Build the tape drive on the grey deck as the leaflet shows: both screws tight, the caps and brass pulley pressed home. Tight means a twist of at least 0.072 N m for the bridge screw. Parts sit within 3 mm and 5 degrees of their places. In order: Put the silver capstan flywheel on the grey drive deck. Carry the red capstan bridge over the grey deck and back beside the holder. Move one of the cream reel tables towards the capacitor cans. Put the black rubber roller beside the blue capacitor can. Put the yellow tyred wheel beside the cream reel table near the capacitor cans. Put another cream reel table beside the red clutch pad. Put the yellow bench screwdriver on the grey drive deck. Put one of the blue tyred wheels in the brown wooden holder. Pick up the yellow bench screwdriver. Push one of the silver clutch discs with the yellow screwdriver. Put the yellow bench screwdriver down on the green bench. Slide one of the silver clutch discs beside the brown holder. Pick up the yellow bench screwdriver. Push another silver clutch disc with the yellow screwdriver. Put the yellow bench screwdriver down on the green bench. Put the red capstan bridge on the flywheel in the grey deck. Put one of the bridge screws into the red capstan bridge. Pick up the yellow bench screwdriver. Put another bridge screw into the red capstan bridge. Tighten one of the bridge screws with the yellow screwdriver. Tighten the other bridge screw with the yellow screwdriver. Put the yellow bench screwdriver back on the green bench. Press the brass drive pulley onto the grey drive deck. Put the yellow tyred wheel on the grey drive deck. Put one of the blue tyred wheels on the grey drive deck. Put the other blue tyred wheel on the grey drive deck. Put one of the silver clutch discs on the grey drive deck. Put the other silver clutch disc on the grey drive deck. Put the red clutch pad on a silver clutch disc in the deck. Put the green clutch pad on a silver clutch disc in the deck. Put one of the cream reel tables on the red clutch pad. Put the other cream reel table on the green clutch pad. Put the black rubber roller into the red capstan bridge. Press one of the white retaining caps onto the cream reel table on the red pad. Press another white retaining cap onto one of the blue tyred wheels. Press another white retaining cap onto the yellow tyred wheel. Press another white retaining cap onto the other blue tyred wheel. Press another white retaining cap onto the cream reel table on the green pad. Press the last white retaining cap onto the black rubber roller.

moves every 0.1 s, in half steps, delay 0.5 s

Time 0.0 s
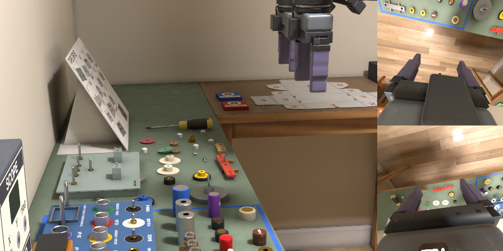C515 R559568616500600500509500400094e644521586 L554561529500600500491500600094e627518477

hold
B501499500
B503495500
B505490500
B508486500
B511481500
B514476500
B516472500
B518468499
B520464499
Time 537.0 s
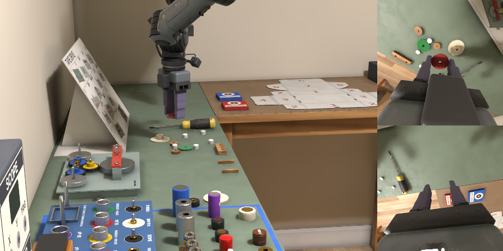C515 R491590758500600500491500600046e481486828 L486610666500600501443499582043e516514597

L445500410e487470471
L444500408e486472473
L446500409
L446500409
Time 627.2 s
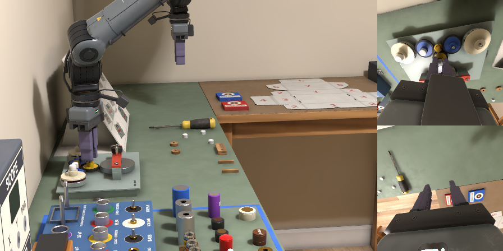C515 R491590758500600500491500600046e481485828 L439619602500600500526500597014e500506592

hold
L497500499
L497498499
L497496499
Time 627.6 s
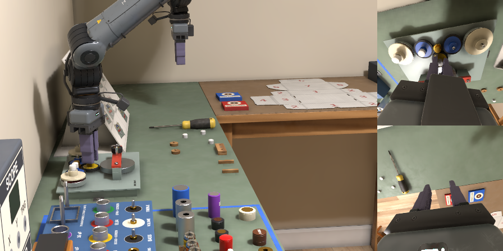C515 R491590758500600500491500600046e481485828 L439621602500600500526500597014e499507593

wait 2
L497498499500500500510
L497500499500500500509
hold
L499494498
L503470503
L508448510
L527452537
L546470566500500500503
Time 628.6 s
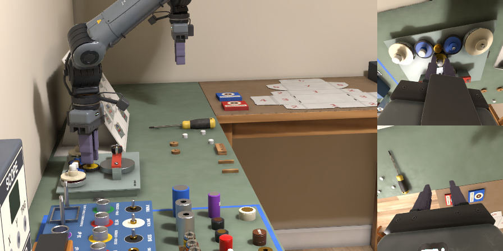C515 R491589758500600500491500600046e481485828 L439621602500600500526500597024e499507593

L559492583
L560506586
L559512589
L559512589
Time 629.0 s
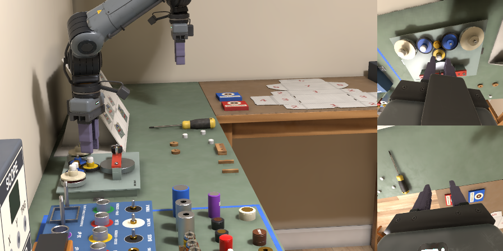C515 R491589758500600500491500600046e481485828 L440613603500600500526500597024e502505590

L558510587
L558510587
L558512587
L560512586e520516525
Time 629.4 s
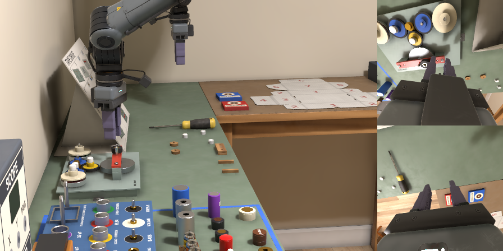C515 R491589758500600500491500600046e481485828 L454612624500600500526500597027e513508589

L560510584e516516526
L558510585e517518528
L558510587e514520531
L558510587
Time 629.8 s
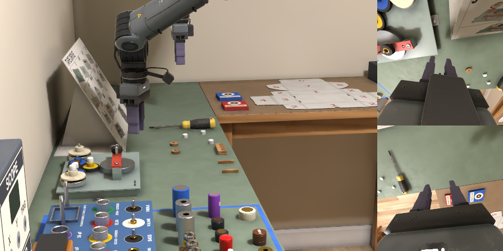C515 R491589758500600500491500600046e481485828 L467614643500600500526500597027e520513594

L557510583
L554510580
L545508569498498501500
L535508553
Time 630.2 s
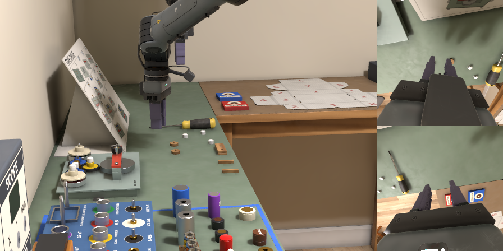C515 R491590758500600500491500600046e481485828 L481616662500600500526500597027e523517601

L522510530
L509514512
L501510502
hold
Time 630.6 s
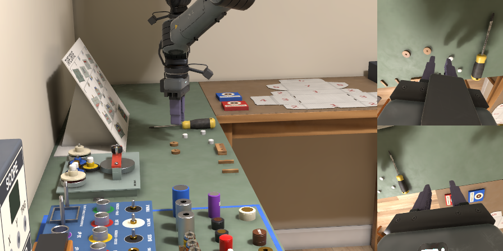C515 R491589758500600500491500600046e481485828 L492618678500600500526500597027e525520607

hold
hold
hold
L501522502
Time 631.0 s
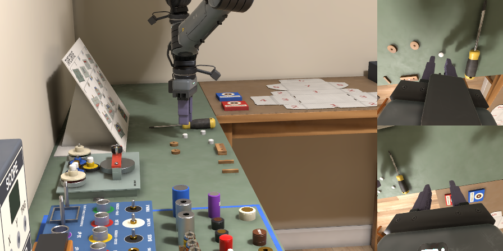C515 R491589758500600500491500600046e481485828 L496621684499600499525501597027e524522612

L500544504502500499500
L499542503
L500532500
L500522500
L498512501
L499506498
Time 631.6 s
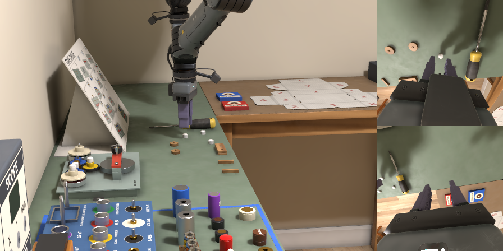C515 R491590758500600500491500600046e481485828 L496626684500600500525500597027e522522614

hold
hold
L501500502500500500473
hold
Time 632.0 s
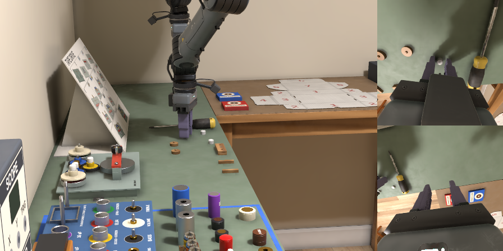C515 R491589758500600500491500600046e481485828 L496631684500600500525500597027e521523616

L500500500
hold
hold
hold
hold
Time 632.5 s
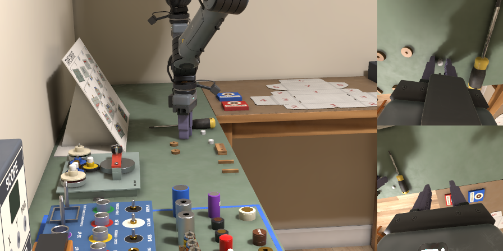C515 R491589758500600500491500600046e481485828 L496631684500600500525500597027e521523617

hold
L497470499e497494482
L492442490e506488466
L471444464500496500500
